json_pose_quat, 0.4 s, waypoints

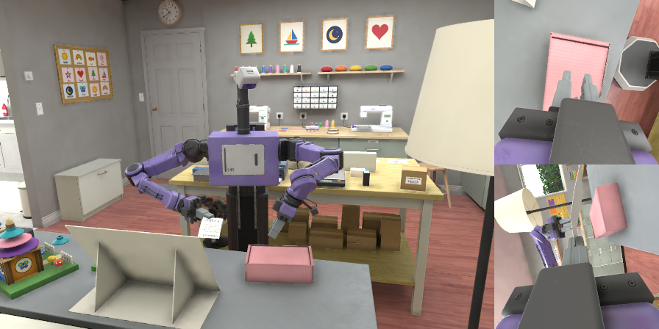R 507 -108 939, 62 78 -9, -5 -7 -100, 0. L 627 133 934, -3 -47 -88, -100 7 0, 20. Base. Camera 1765 118 1465, -97 -6 -25, -6 100 -2
{"right": {"position": [0.507, -0.108, 0.939], "rotation": [0.639, -0.696, 0.240, -0.223], "gripper": 0.000}, "left": {"position": [0.627, 0.133, 0.934], "rotation": [0.177, 0.663, -0.708, 0.164], "gripper": 0.020}, "base": [0.000, 0.000, 0.000]}

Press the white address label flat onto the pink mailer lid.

{"right": {"position": [0.546, 0.066, 0.913], "rotation": [0.642, -0.688, 0.246, -0.232]}, "left": {"position": [0.653, 0.170, 0.920], "rotation": [0.175, 0.672, -0.700, 0.166]}, "base": [0.000, 0.000, -0.001]}
